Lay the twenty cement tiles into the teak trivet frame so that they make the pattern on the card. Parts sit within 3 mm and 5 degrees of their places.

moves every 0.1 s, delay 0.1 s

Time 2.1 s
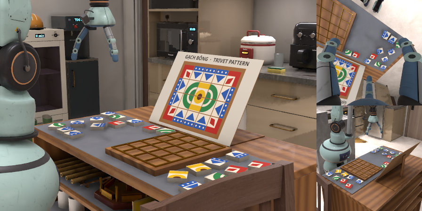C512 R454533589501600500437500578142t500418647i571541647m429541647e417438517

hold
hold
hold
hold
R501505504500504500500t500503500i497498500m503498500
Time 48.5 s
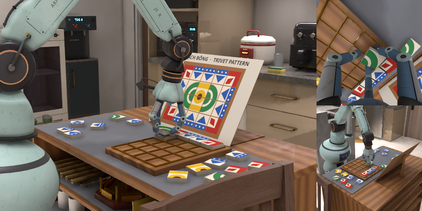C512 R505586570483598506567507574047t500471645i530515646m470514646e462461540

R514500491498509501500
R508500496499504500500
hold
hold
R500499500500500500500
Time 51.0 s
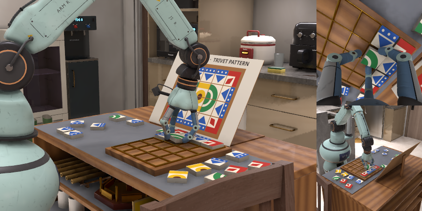C512 R512591565480598502575514565047t500471645i531514646m471514646e470467540

Rt500489501i504505500m495506500
Rt500486502i507507501m492507501
Rt500489501i507507500m491507501
Ri507506500
Ri505505500m497502500
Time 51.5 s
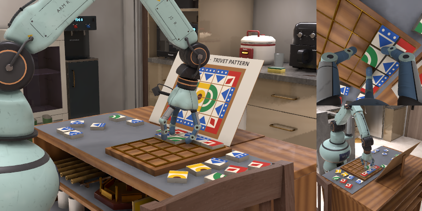C512 R512591565480598503575514564069t500457647i536521647m463521647e470467540

Ri502502500
R500498500i500499500
R500492500i499499500
R498488504
R492487513i499499500
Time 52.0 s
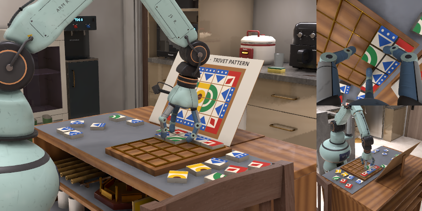C512 R512588565480598503575514564073t500456647i539523646m461522647e469466540

R485489524500500499500
R478493536500499498500
R473497545499499497500
R470499550499499497500
R468499552500499497500
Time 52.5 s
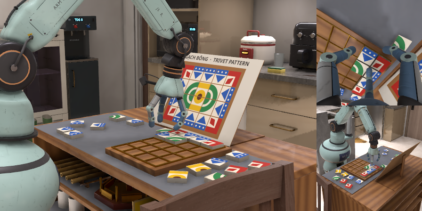C512 R502584583483599501575512565072t500456647i538522646m461522647e461463546

R468500553501499497500
R467500553500499497500
R468500552500499496500
R468500553500499496500
R467501553500499497500
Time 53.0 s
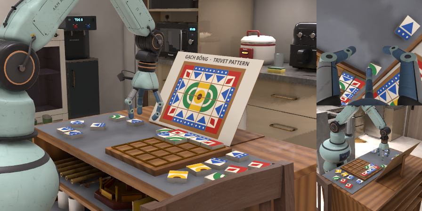C512 R484584611490600500574507567072t500456647i538522646m461522647e451464558

R468501553501499497500
R468500553501499497500
R468500552500499497500
R470502549500499497500
R474505543500500497500
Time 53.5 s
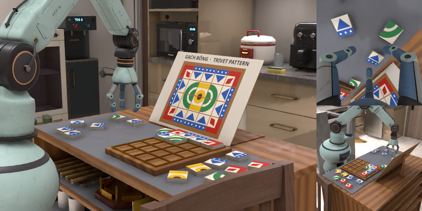C512 R464585642497600500573503568072t500456647i538522646m461522647e440473576

R479511534501500498500
R486516523501499498500
R492516512
R497513505
R499507501
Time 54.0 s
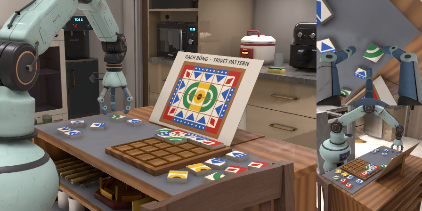C512 R457591653500600500573500568072t500456647i538522646m461522647e437481583

R500503500
hold
hold
hold
R500509500t500508500i493496500m507496500
R500516500t500512500i490494500m510494500
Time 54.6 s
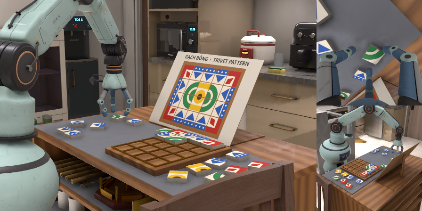C512 R457593653500600500573500568072t500456647i538522646m461522647e437482584

R500513500t500512500i490494500m510494500
Ri490495500m510494500
Rt500501499i497499499m503499499
R499499500t500503498i493497497m507497497
R499494500i493497497m507497497
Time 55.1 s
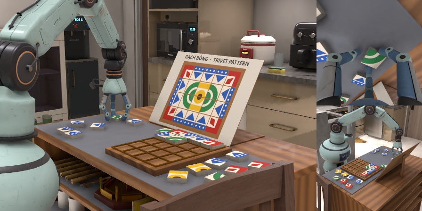C512 R457597653500600500573500568051t500468646i531517647m470517647e437484585

R501487499
R504480493
R509477486
R517481473501501502500
R525488461
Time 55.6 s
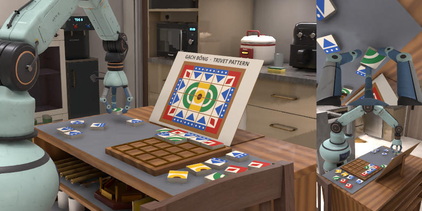C512 R460588649499600501573500568048t500471645i530515646m470515646e438478581

R530493453501501503500
R532497449500501503500
R532499448500502503500
R532500448500502502500
R532500448501501502500
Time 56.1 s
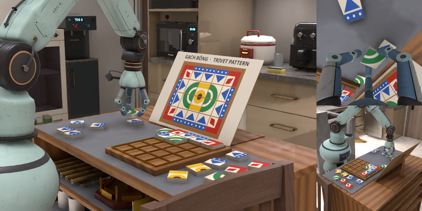C512 R477586623494600503575503566048t500471645i530515646m470515646e446467567

R531500448501501503500
R532500449500501503500
R532500448500501502500
R532500449500501502500
R532500448500501503500
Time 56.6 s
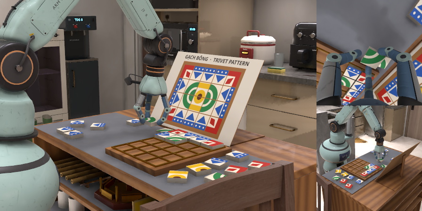C512 R494586595490599505576505565048t500471645i530515646m470515646e455462553

R532500449500501503500
R532500449500501502500
R530500452500501502500
R527500456500501502500
R523500463500501501500
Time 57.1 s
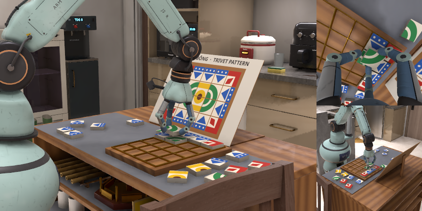C512 R511586568484599506577508564048t500471645i530515646m470515646e464463540

R518500470500501501500
R513500479
R509500486
R505500493500500500500
hold
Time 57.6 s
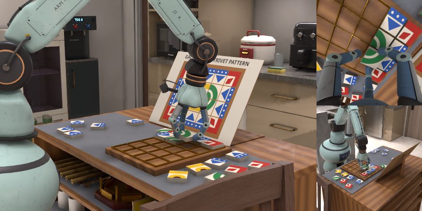C512 R519586555483598507577509563048t500471645i530515646m470515646e470465534

hold
hold
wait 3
R501507500497500502500
R502514500496500504500
R504512500497499503500
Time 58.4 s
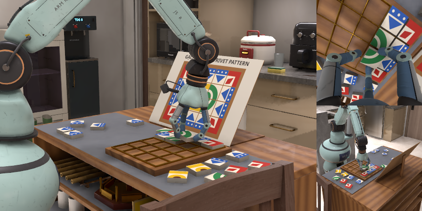C512 R520587555482598505577511563048t500471645i530515646m470515646e471466534

R504505500
R502501499
hold
R501500500
hold
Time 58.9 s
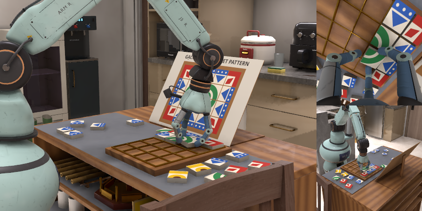C512 R521591555479598502576515563047t500471645i531514646m471514646e474470535

hold
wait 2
Rt500499500i494500499m505500499
Rt500494501i499503500m500503500
Rt500488502i505506501m494506501
Rt500486502i507508501m491508501
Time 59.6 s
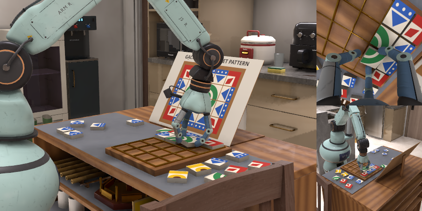C512 R521590555479598502576515563051t500468645i532515646m471515646e474470535

Ri506507501m491506501
Ri504504500m495503500
Rt500499500
hold
R500497500
R500491500
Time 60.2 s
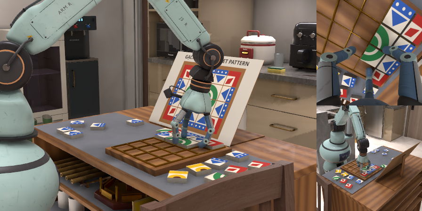C512 R521590555479598502576515563072t500456647i538522647m462522647e474470535

R497487505500498500500
R492487516501493499500
R486490529503486498500
R480494540504479497500
R477498548504474496500
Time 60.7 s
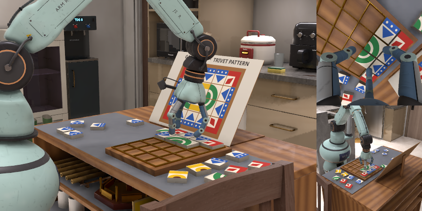C512 R517585564481598502566511574072t500456647i538522647m462522647e469466538

R474500554505471496500
R473500556505470496500
R472500556504470495500
R472500556504470495500
R473500556504470496500
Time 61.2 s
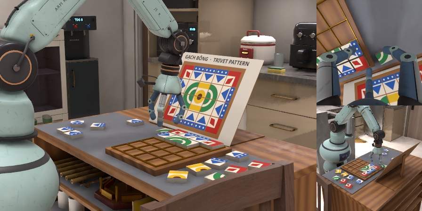C512 R501584596490599501512501599072t500456647i538522647m462522647e458465553

R473500556503470496500
R473500556502470496500
R473501555502471496500
R475502551502473497500
R479506543501476497500
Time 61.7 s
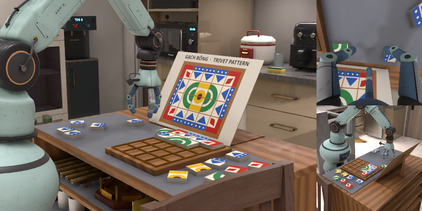C512 R487585623496600500463499593072t500456647i538522647m462522647e452469564

R484512533501480497500
R489516522501484498500
R494516511501489499500
R498512504500494499500
R500506501
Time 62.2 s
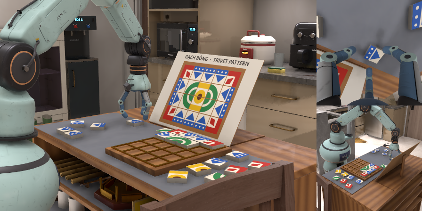C512 R481591636500600500437500577072t500456647i538522647m462522647e448476574

R500502500501499500500
hold
hold
hold
R499509500t500511500i491494500m509495500
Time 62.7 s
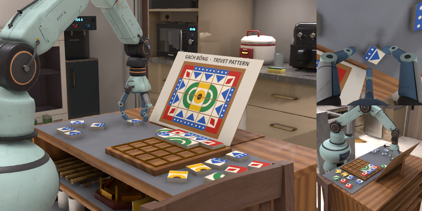C512 R481592636500600500435500576072t500456647i538522647m462522647e448477575

R498517500t500512500i490494500m510494500
R499513501t500513500i490494500m510494500
Rt500506500i495497500m505497500
Rt500501499i498499499m501500499
R500499499t500503498i493497498m506498498
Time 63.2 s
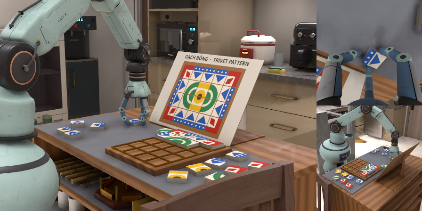C512 R480597636500600500435500576050t500470647i531517647m470517647e449480577

R500494500t500505498i490495497m509496497
R501487499
R504480493m509496498
R508477484500500499500
R515481471500500498500
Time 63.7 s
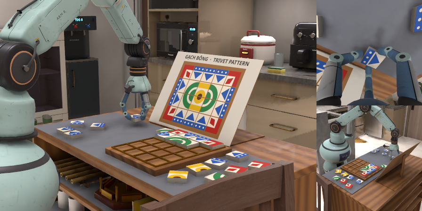C512 R481591634500600500435500576045t500474645i530514646m470514646e448476574

R522488458500500497500
R527494450500501497500
R529498447500501497500
R529500446500501497500
R528500446500500497500
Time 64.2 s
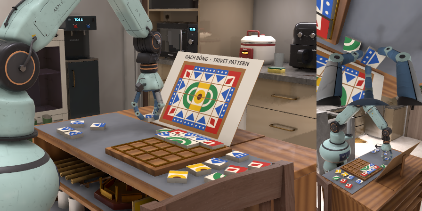C512 R495586610505600501436502577045t500474645i530514646m470514646e451465561

R528499445500500497500
R529499445500501496500
R529500446499501496500
R529500445499501497500
R529500445500501497500
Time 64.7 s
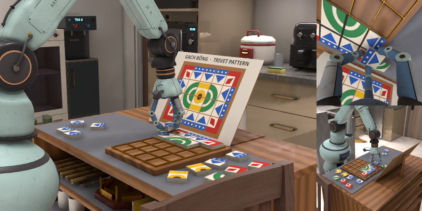C512 R511586581511599502437506577045t500474645i530514646m470514646e456460547

R529500446500500496500
R527500449500500496500
R524500453500501497500
R521499461
R517500468499500498500
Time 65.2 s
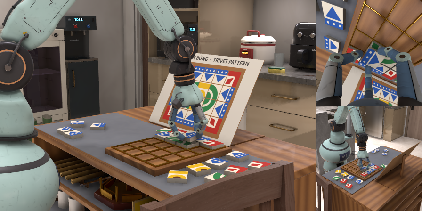C512 R526586554517599503438508578045t500474645i530514646m470514646e462458535

R512500478499500498500
R507500486
R504500493
R502500497
hold
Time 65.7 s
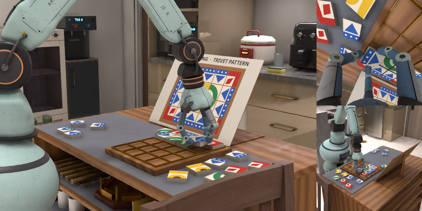C512 R531586545518598502438510578045t500474645i530514646m470514646e464459530

hold
hold
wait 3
R499507501
R499514501
R497512501
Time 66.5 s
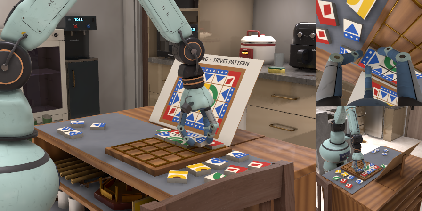C512 R531587545518598502438510578045t500474645i530514646m470514646e465460530

R496505501
hold
hold
hold
hold
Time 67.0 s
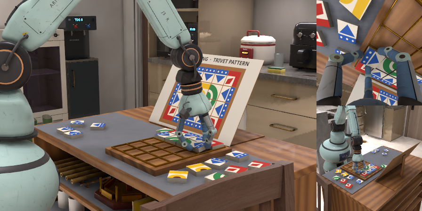C512 R530591545518598502438510578044t500474645i530514646m470513646e466461531

R499500500
hold
Rt500497500i495500498m506500498
Rt500489501i502505500m499504500
Rt500483502i508508501m493508501
Rt500485502i509508501m492508501
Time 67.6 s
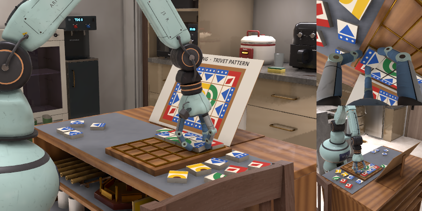C512 R530591545518598502438510578047t500471645i530514646m469514646e466461531

Ri508506500m493507500
Rt500496500i504503500
Ri501501500m499502500
hold
R500496500m501500500
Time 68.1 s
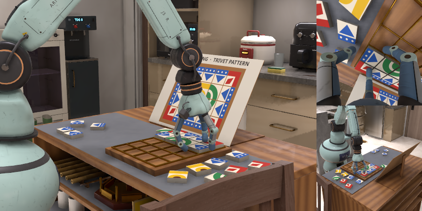C512 R530591545518598502438510578073t500456647i539522647m461523647e466461531

R501490500
R508487499500500501500
R518487497500499502500
R530492494499498505500
R540496492499496507500
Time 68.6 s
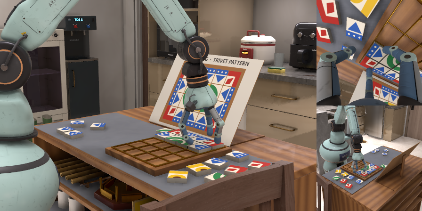C512 R535585544516599502437509577072t500456647i538522647m462522647e466460530

R544500491499496507500
R544503491499496506500
R536509493499497506500
R526515495499498505500
R515516497500498503500
